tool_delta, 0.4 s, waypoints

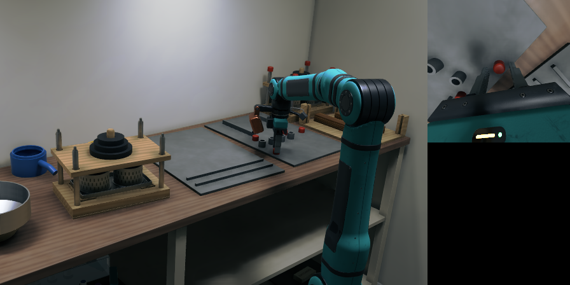R 276 714 1834, 0 100 0, 0 0 -100, 44. Base. Camera 749, 2 36 93, 100 -6 0

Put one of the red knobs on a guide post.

R501501511500500500500 B500500500
